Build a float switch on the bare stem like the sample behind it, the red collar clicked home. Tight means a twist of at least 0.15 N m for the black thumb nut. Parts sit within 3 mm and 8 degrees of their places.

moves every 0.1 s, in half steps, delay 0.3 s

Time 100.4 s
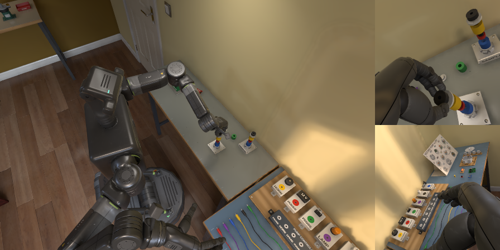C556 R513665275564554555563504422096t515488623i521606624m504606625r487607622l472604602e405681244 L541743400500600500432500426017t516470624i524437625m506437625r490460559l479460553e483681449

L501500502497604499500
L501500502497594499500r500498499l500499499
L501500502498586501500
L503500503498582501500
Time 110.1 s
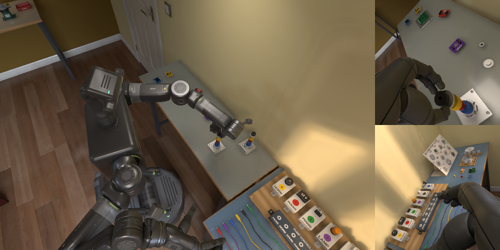C556 R513665275564554555563504422096t515488623i521606624m504606625r487607622l472604602e405681244 L541743400500600500544500410028t515475625i524432626m506432626r490460566l479461559e489685421

Lt500493498i499503498m500503498r500500499
Lt501486496i499505497m500505497r500500497l500500498
L500500504500514500500t501483495i498506497m500506497l501500497
L500500504500556500500t501485496r500500497
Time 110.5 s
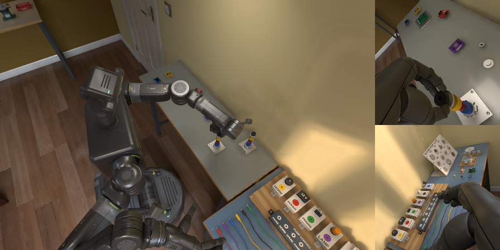C556 R513665275564554555563504422096t515488623i521606624m504606625r487607622l472604602e405681244 L541743400500600500543500410020t515472625i524438626m506437626r490460566l479461559e489685421

L501498504500596500500m500507498r500500497l501499498e494484571
L501498502500618500500r500500497l500500498e487490591
L501498502497622499500r500500497l500500498
L501498502497622499500
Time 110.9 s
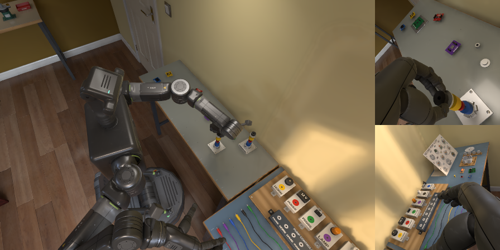C556 R513665275564554555563504422096t515488623i521606624m504606625r487607622l472604602e405681244 L541744400500600500537500407018t515470624i524438625m506437625r490460563l479461557e489684425

L501500502500620500500r500499497l500499498e468494599
L500500500500622500500
L500500500500622500500
L499498503499622498500r499499499l500499498e449496593
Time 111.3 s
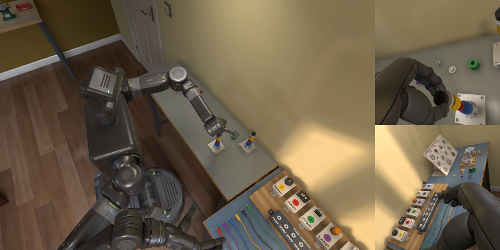C556 R513665275564554555563504422096t515488623i521606624m504606625r487607622l472604602e405681244 L541744400500600499451499413018t515470624i523438625m506437625r490460559l479460554e485681443

L499500503497618499500
L501500502498606501500
L501500502498594501500r500499499
L503500501498586501500e482504524
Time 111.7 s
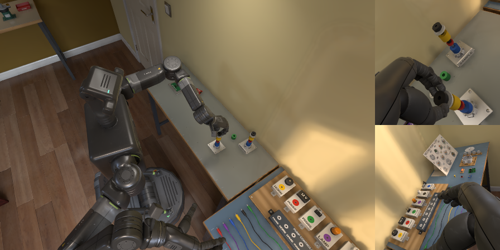C556 R513665275564554555563504422096t515488623i521606624m504606625r487607622l472604602e405681244 L541744400500600500402500478018t516470624i523438625m506437625r490459557l479459552e477681462

L503500501498580501500
L503498503498576501500
L501498504498578501500
L503498503497584499500e509572484
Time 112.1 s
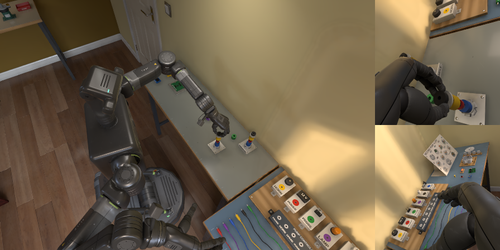C556 R513665275564554555563504422096t515488623i521606624m504606625r487607622l472604602e405682244 L541744400500600501411499545018t516470624i523438625m506437625r490458556l478458551e470682471

L500498500499590498500e519590462
L498500501497572499500e522576457
L498500501498542501500
hold
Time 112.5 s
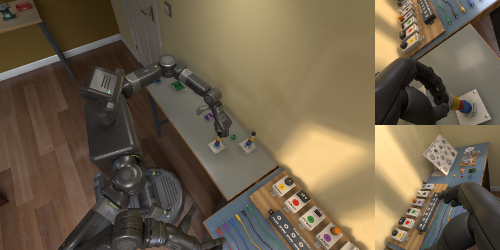C556 R513665275564554555563504422096t515488623i521606624m504606625r487607622l472604602e405682244 L541743400500600500446500584018t516470624i523438625m506437625r490458556l478458551e471690471

hold
hold
hold
hold
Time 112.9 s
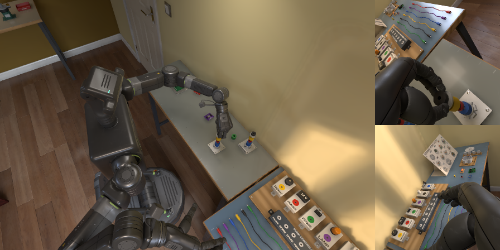C556 R513665275564554555563504422096t515488623i521606624m504606625r487607622l472604602e405682244 L541743400499600499477501597018t516470624i523438625m506437625r490458556l478458551e473699465

L501500502500496500500t500493498i500503499m500504498
L501500502500486500500t501500500i500500501m500501500
L501500504502460499500t500501500i500499500m500499500
L501500504502432499500t500501500i500498500m500498500
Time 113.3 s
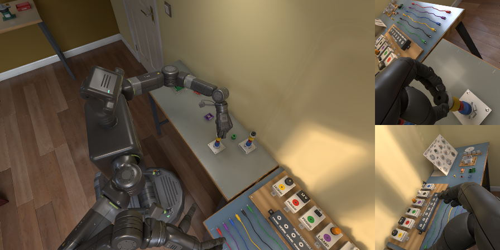C556 R513665275564554555563504422096t515488623i521606624m504606625r487607622l472604602e405682244 L541744400499600499476501597018t516470624i523438625m506437625r490458556l478458551e473699465

L499500503500416500500t500501500m500498500
L499498503498410501500t500502500i500497500m500497500
L501498502498410501500t500503500e494484511
L503498501500408500500t500502500
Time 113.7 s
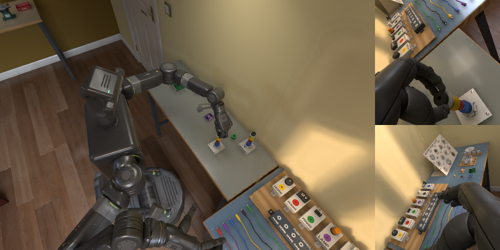C556 R513665275564554555563504422096t515488623i521606624m504606625r487607622l472604602e405682244 L541744400500600500447499585022t516472624i524436625m506435626r490458556l478458551e471698469

L503500501500402500500m500499500r500501502l500501502
L503498501500398500500i500499500r500501504l500501503
L503500503500388500500l501503504
L503500503500382500500i500499500r500501506l501501505e550502424
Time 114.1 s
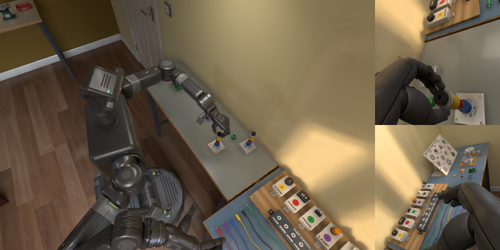C556 R513665275564554555563504422096t515488623i521606624m504606625r487607622l472604602e405682244 L541744400499600500407499538027t515475624i524433625m507432626r490458556l478458551e469695472

L501500504500378500500
L501500504501376502500r500500504l500500503
L499500503501378504500r500500502e546486394
L499500503501378504500r500500502l500500502e542456393
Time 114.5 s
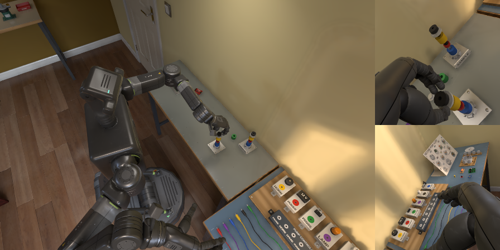C556 R513665275564554555563504422096t515488623i521606624m504606625r487607622l472604602e405682244 L541744400500600499407500464028t515475624i524432625m507432626r490460562l479461556e476695462

L500498504503378501500e535450394
L499500503501376502500e526464393
L499498503501378502500e516464395
L499496503501392502500e509466404
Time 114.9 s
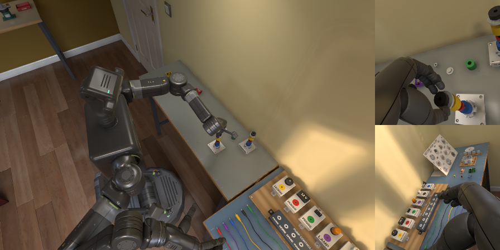C556 R513665275564554555563504422096t515488623i521606624m504606625r487607622l472604602e405681244 L541744400500600499464499407028t515475624i524432625m507432626r490460566l478461559e485693443

L501498502500434500500
hold
L500500504500496500500
Lt500496500i500504500m500505500
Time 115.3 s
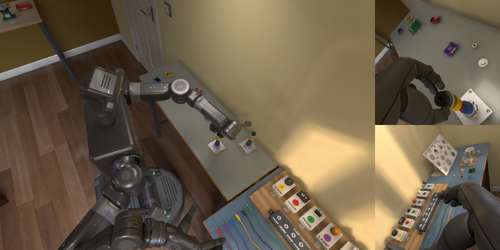C556 R513665275564554555563504422096t515488623i521606624m504606625r487607622l472604602e405681244 L541744400500600500539500408028t515475624i524432625m507432626r490460566l478461560e489685424

Lt500495500i500505500m500506500
Lt500495500i500505500m500506500
Lt499500500i500505500m500501500
Li500505500
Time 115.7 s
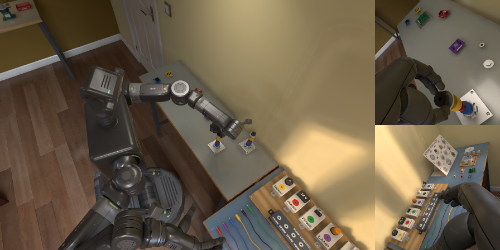C556 R513665275564554555563504422096t515488623i521606624m504606625r487607622l472604602e405681244 L541744400500600500544500410023t515473624i524434625m507434626r490460566l478461560e489685421

Lt500494498i500501499m500504498r500500499
Lt501487497i499502499m499507498r500500497l501500498
hold
L501498502500514500500i499504499r500500497l501500497
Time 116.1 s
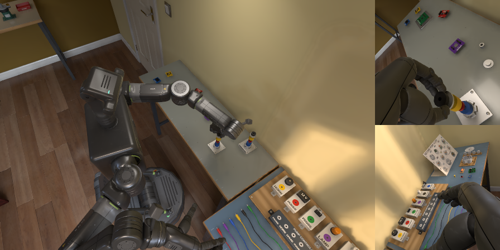C556 R513665275564554555563504422096t515488623i521606624m504606625r487607622l472604602e405682244 L541744400500600500544500410020t515473625i524439626m507437626r490460566l478461560e489685421

L501498502500556500500m500507497r500500497
L501500504498596501500i499505498r500500497l501500498e492484576
L500500504498618501500t500489497r500500497l500500498e489492592
L500500504497622499500t500487496i499505498r500500497l500500498
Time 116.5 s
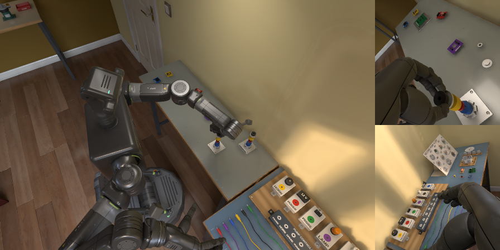C556 R513665275564554555563504422096t515488623i521606624m504606625r487607622l472604602e405682244 L541744400500600500537500407018t515470624i524438625m506437626r490460563l479461557e489685422

L501498502499622498500t500485496i499506498m500507497l500500498
L500498500500622500500r500499498l500499498e469494596
L500500500500622500500r500499498l500499498
L501500502498622501500t499486496
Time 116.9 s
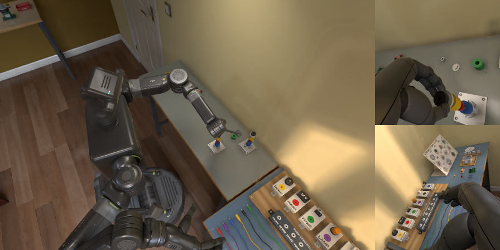C556 R513665275564554555563504422096t515488623i521606624m504606625r487607622l472604602e405682244 L541744400500600499461499408017t516471624i523438625m506438625r490460559l479461554e487683439

L501500502497622499500e449492593
L501500502497618499500r499499499l500499499
L501500502497606499500
L501500502498594501500
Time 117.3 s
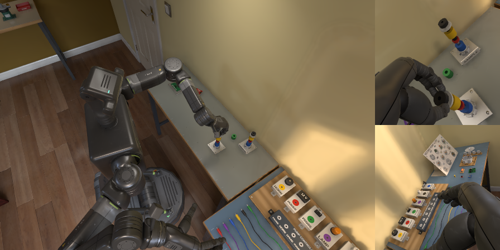C556 R513665275564554555563504422096t515488623i521606624m504606625r487607622l472604602e405682244 L541744400499600500405499468017t516470624i523438625m506438625r490459557l479460552e479682458

L501500502498586501500r500498499
L503500501498582501500
L503500503497578499500
L503498503499578498500
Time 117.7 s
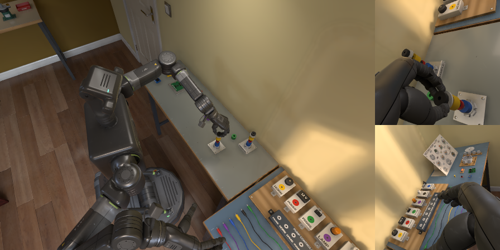C556 R513665275564554555563504422096t515488623i521606624m504606625r487607622l472604602e405681244 L541744400499600500407499538017t516470624i523438625m506438625r490458556l478459551e471681470

L501498504499584498500e510570483
L501498502500588500500e521588461
L499500503498574501500e519572460
L500500500497540499500
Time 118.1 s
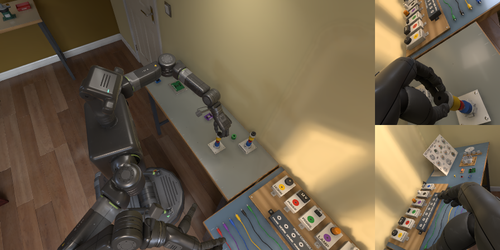C556 R513665275564554555563504422096t515488623i521606624m504606625r487607622l472604602e405681244 L541744400500600500440500580017t516470624i523438625m506438625r490457556l478459551e470686472

hold
L499500503500502500500t498486496
hold
hold
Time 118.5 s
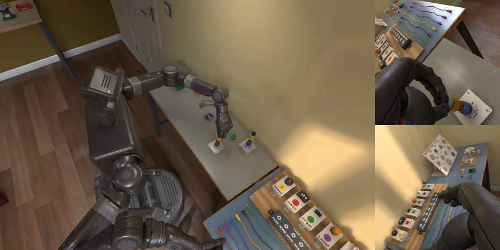C556 R513665275564554555563504422096t515488623i521606624m504606625r487607622l472604602e405682244 L541744400500600499476501597017t516470624i523438625m506438625r490457556l478459551e473699466

L501500502500496500500t499489497i500504499m500506498
L501500502500486500500t500496499i500501499m500502499
L501500504502460499500t500501500i500499500m500499500
L501498504502432499500t500501500
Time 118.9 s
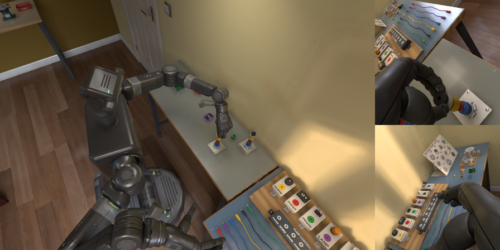C556 R513665275564554555563504422096t515488623i521606624m504606625r487607622l472604602e405682244 L541744400500600499476501597017t515470624i523438625m506437625r490457556l478459551e473699465

L500498504500414500500t501502500i500498500m500499500
L501498502498410501500t501502500i500497500m500498500e484486524
L500500500498410501500t501503500i500496500m500497500
L502500499498406501500t500502500
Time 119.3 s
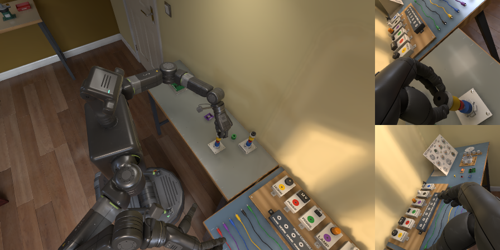C556 R513665275564554555563504422096t515488623i521606624m504606625r487607622l472604602e405682244 L541744400500600500447500585021t515472624i524437625m506435626r490457556l478459551e471697469

L503498501500402500500m500498500r500502504l500500503
L503498501500398500500l500501503
L501500504500388500500r500502507l501502506
L501500504500382500500i500499500r500500504e548506425
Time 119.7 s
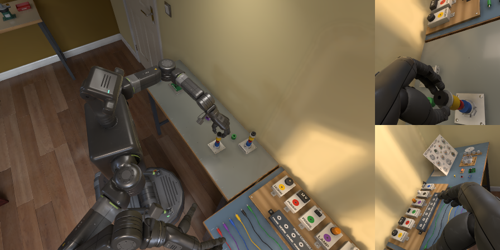C556 R513665275564554555563504422096t515488623i521606624m504606625r487607622l472604602e405682244 L541744400500600500407500538027t515475624i524433625m506432626r490457556l478459551e469695472

L501500504501378502500r500500504l500500503
L501500504501376502500l500500502e551504396
L501502502501378504500r500500502e547480395
L499500503501378504500e544454392
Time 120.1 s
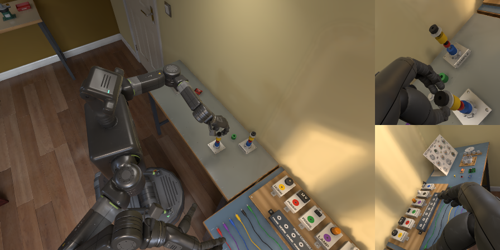C556 R513665275564554555563504422096t515488623i521606624m504606625r487607622l472604602e405682244 L541744400500600499407500464028t515475624i524432625m506432626r490459563l479461557e476696463

L500498504501378502500r500501501l501500501e535454394
L500498504503378501500r500501501e525466394
L499500503501380502500e515466397
L499498503501394502500e509464404
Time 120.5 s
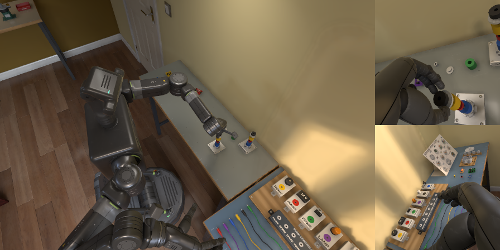C556 R513665275564554555563504422096t515488623i521606624m504606625r487607622l472604602e405682244 L541744400500600499455499411028t515475624i524432625m506432626r490459565l478461559e485693443

L501496502500434500500
hold
hold
Lt500496500i500502500m500505499
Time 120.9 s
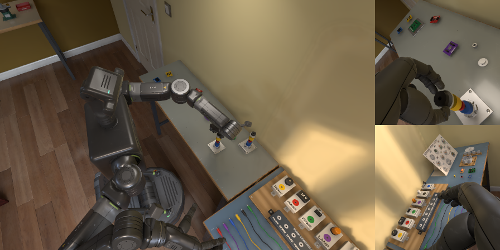C556 R513665275564554555563504422096t515488623i521606624m504606625r487607622l472604602e405681244 L541744400500600500539500408028t515475624i524432625m506432626r490460566l479461560e489685424

Lt500490500i500508500m500506499
Lt500495500i500510501m500506500
Lt500501500i500504500m499500500
Lt500495498i500500499m500502499
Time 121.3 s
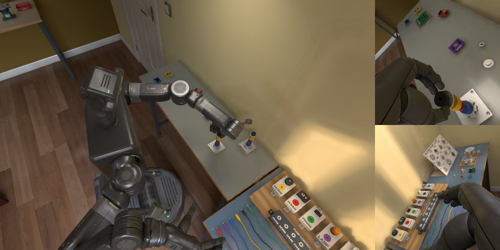C556 R513665275564554555563504422096t515488623i521606624m504606625r487607622l472604602e405681244 L541744400500600500544500410024t515473625i524433625m506434625r490460566l479461560e489685421

Lt501487496i499500498m500503498r500500498l500500498
Lt501487497i499502499m500504498r500500497
Li499504499m500505498r500500497l501500497
L499500503500514500500m500506498r500500497
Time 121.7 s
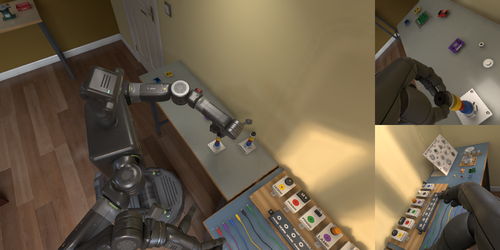C556 R513665275564554555563504422096t515488623i521606624m504606625r487607622l472604602e405681244 L541744400500600500543500410019t515471624i524437625m506436625r490460566l479461560e489685421

L500500504500554500500i499505499r500500497l501500498e496494545
L501500504500596500500r500500497l500500498e494494573
L501500504499618498500m500506498r500500497l500500498e490494590
L501500502499622498500t500488496i499506498m500507497l500500498
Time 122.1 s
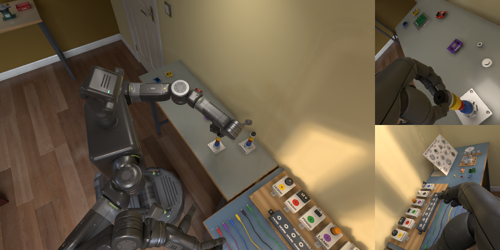C556 R513665275564554555563504422096t515488623i521606624m504606625r487607622l472604602e405681244 L541744400500600500541500409018t516469624i524436625m506435625r490460562l479461557e489685422

L501500502498622501500t500486496r500499498l500499498
L501500502500622500500r500499498l500499498e467494601
L501500502500622500500
L498500501500622500500r499499499l500499499
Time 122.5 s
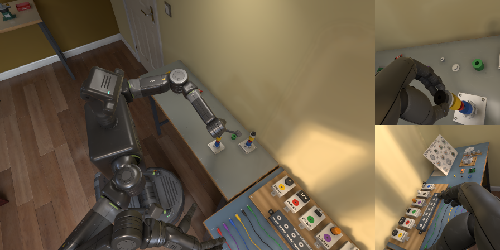C556 R513665275564554555563504422096t515488623i521606624m504606625r487607622l472604602e405682244 L541744400500600500470500405018t516469624i523436625m506436625r490460559l479460554e487683439

L499500503498622501500e450494591
L501500502498616501500
L501500502497606499500t499487496r500498499l500499499
L501500502497596499500
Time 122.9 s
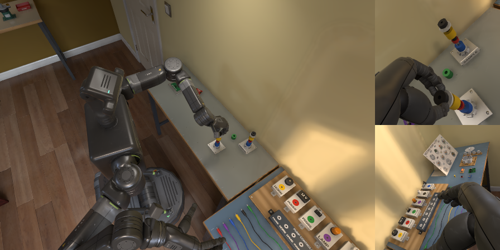C556 R513665275564554555563504422096t515488623i521606624m504606625r487607622l472604602e405682244 L541744400500600500409500459018t516469624i523437625m507436625r490459557l479459552e479682458

L501500502498586501500
L503500503498580501500
L503500503498578501500
L503500503499578498500
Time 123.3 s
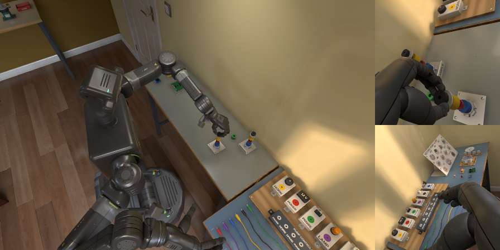C556 R513665275564554555563504422096t515488623i521606624m504606625r487607622l472604602e405681244 L541744400500600500407500538018t516469624i523437625m507436625r490457556l478458551e471682470

L503498501499584498500e513570480
L501498502499590498500e520586464
L498500501498574501500e519574460
L499500503498540501500
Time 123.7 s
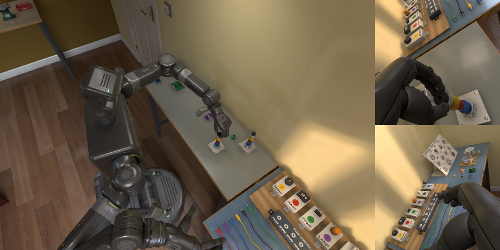C556 R513665275564554555563504422096t515488623i521606624m504606625r487607622l472604602e405681244 L541744400500600500439500579018t516469624i523437625m507436625r490457556l478458551e470686472

L501500502500514500500
hold
hold
L499500503500496500500t498490498i500505499m499505499
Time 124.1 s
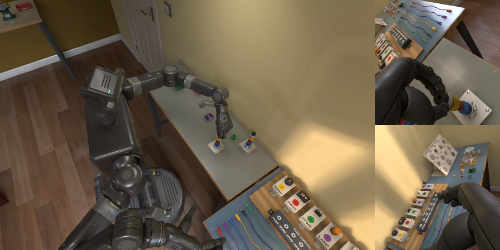C556 R513665275564554555563504422096t515488623i521606624m504606625r487607622l472604602e405682244 L541744400499600499476501597018t516469624i523437625m507436625r490457556l478458551e473699465

L501500502500486500500t499497499i500502499m500502499
L501500504500458500500t500501500i500499500m500499500
L501500504500432500500t501501500i500498500
L499500503500416500500t501501500i500497500m500498500
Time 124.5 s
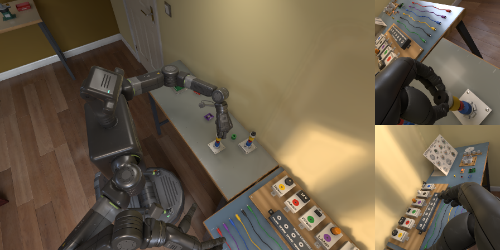C556 R513665275564554555563504422096t515488623i521606624m504606625r487607622l472604602e405682244 L541744400500600500475500597018t515469624i524437625m506436625r490457556l478458551e473699465

L501498502500412500500t501502500i500497500m500498500e484482524
L500498500500410500500t501502500m500498500
L503498501500406500500m500499500
L503498501500402500500t500502500r500501502l500501501
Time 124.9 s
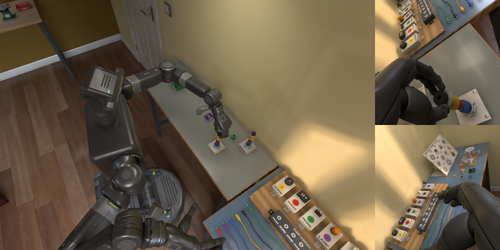C556 R513665275564554555563504422096t515488623i521606624m504606625r487607622l472604602e405682244 L541744400500600500435500576023t516472625i524434625m506434625r490457556l478458551e470697471

L503498503500396500500r500503503l500502503
L501500504500390500500t499501500m500499500r500502506l501502506
L501500504500382500500i500499500l500501504
L501500504500378500500r500500503l500500502e552506408
